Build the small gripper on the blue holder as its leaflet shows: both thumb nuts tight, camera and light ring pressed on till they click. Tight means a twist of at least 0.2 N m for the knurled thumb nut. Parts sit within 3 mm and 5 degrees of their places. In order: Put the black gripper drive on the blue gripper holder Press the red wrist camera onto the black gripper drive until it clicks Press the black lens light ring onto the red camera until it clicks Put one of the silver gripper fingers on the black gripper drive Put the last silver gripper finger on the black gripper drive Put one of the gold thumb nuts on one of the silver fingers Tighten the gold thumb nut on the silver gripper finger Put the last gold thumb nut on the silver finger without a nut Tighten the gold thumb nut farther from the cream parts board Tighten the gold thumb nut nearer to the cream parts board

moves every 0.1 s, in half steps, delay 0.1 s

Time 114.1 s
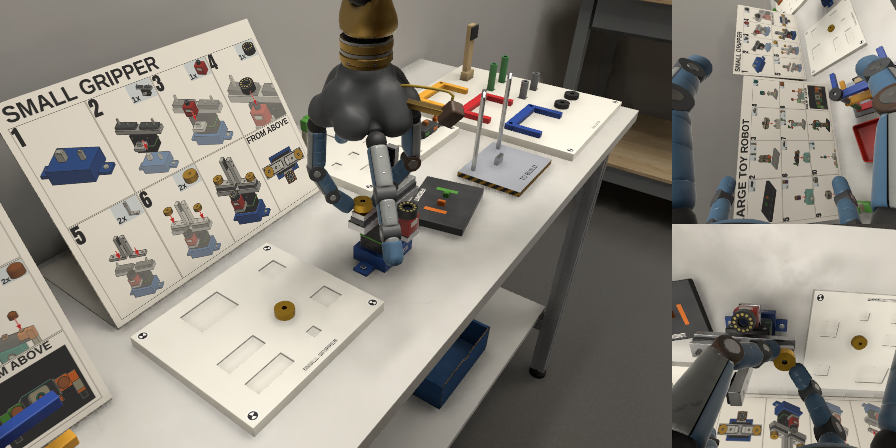C536 R504605412500600500400500490022t500480679i646500657m501521679r355500658e606536437 L410553294510550586596519478195t500610679i610500679m500390679r390500679e479574191

R504498500500594500500t500504498i492500506m499496498r508500506e495518494
R502498500500592500500i492500506r507500506
R502498498498592500500i494500505r507500505e495518494
R502498498498592500500i495500504r505500504
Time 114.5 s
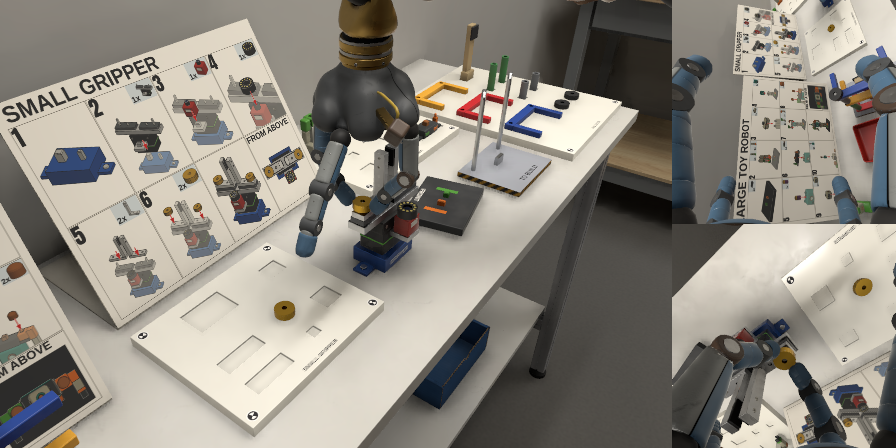C536 R504605412500600500419500559021t500480679i637500665m501521678r363500665e606541436 L410553294510550586596519478195t500610679i610500679m500390679r390500679e479574191

R502498500500592500500i496500503e493518493
R502500502500592500500
R504500502500592500500e495522492
R504498502500586500500
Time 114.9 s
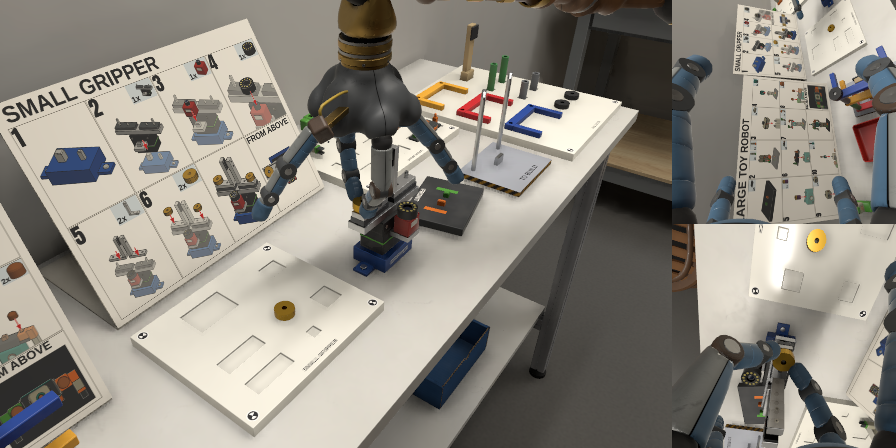C536 R503605411500600500478500598021t500481679i633500668m501521678r367500668e605545435 L409553293510550586596519478195t500610679i610500679m500390679r390500679e479574191

R504498502500552500500
R502500500500516500500i499500501m496496498
hold
hold
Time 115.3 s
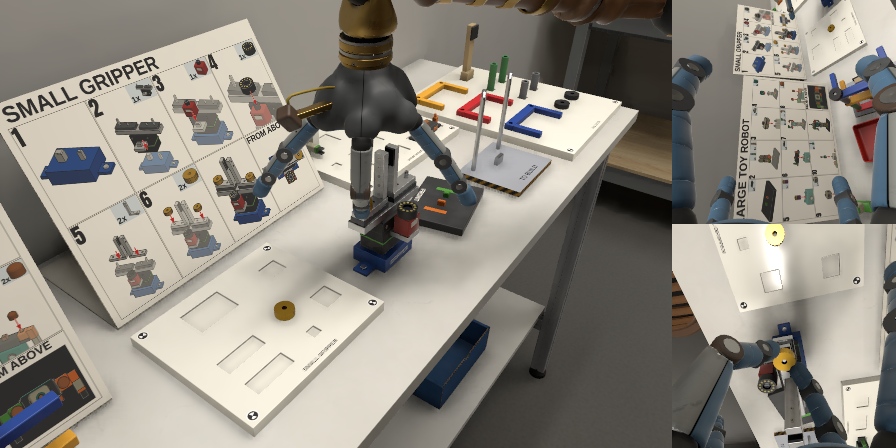C536 R503605411500600500510500599021t500480679i632500668m502521678r367500668e605548434 L409553294510550586596519478195t500610679i610500679m500390679r390500679e479574191

R504496502t500503499m497497499
Rt500501500m499499500
Rt500499500i501500500m500501500
R504496500m501501500
R502486500t500499499m500502499
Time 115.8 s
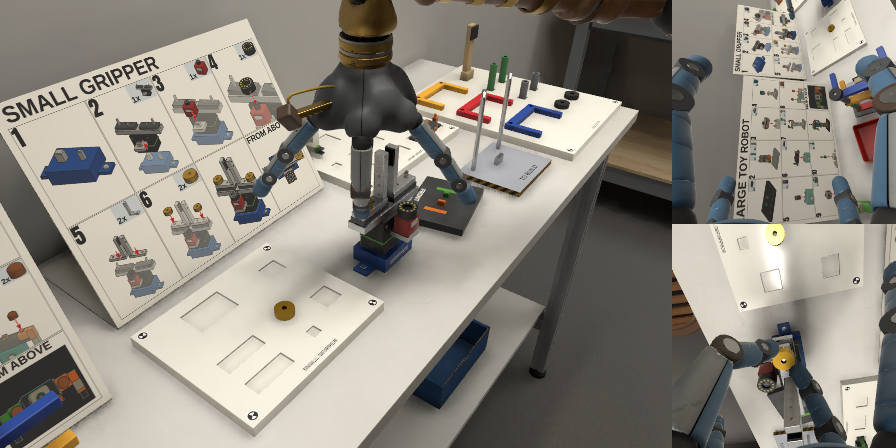C536 R504605412500600500510500600024t500478680i633500668m502522679r367500668e605548434 L410553294510550586596519478195t500610679i610500679m500390679r390500679e479574191

R500474496500498500500t500498499m500503499
R488470483500490500500t500494500i502500498m500506500r498500498e473476497
R473472471500480500500i507500495m499504501r493500494e459476490
R461494460500472500500i509500493r490500492e450486483
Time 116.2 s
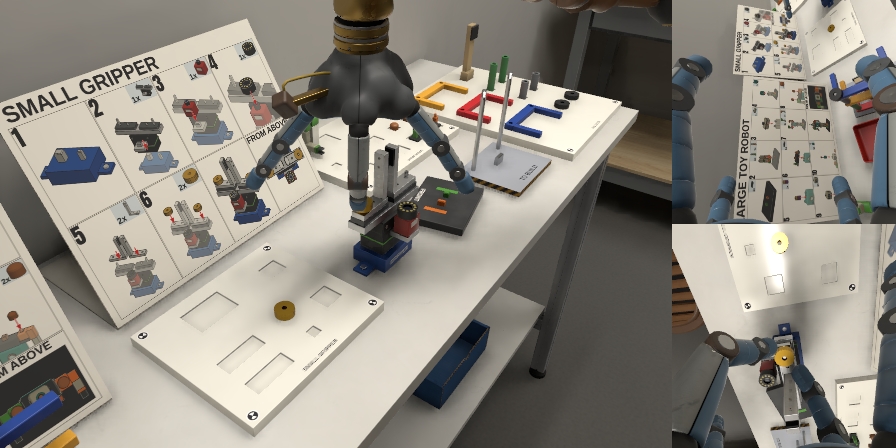C536 R501599409500600500504500600032t500474679i633500668m502526678r366500667e603545434 L410553294510550586596519478195t500610679i610500679m500390679r390500679e479574191

R457522454500468500500i510500492r490500493e447498478
R455538453500468502500t500500499i507500494m499501500r493500495
R455544455500468502500
R455548455500468502500i502500498r499500499
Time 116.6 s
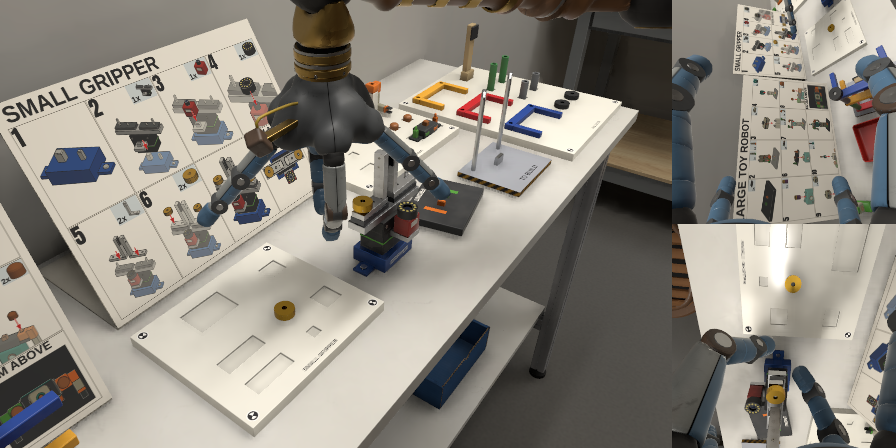C536 R491605399500600500480500598035t500472679i644500659m501527679r355500658e592544429 L409553294510550586596519478195t500610679i610500679m500390679r390500679e479574191

R457552452500468502500e448512466
R459552454500470502500i501500499r498500498
R464546462500474502500
R479540476500484502500
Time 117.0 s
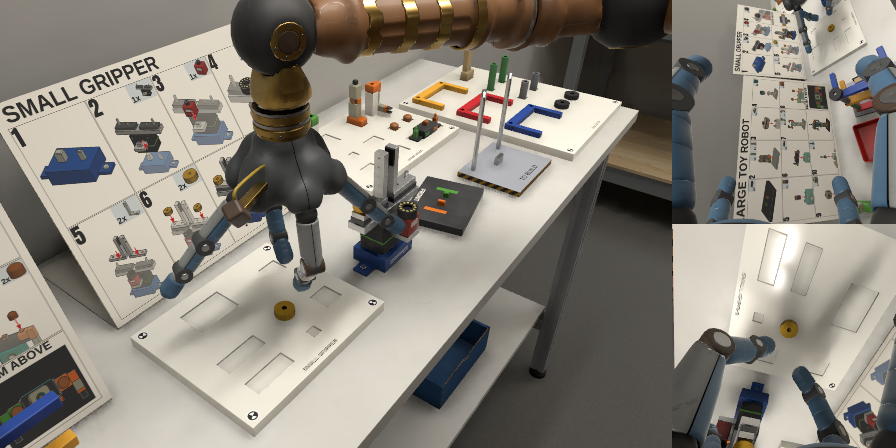C536 R480617389501600500457501590036t500472678i645500658m500528679r357500660e581547422 L409553294510550586596519478195t500610679i610500679m500390679r390500679e479574191

R493528491500494502500
R502514498500498502500
hold
R504498500500500502500
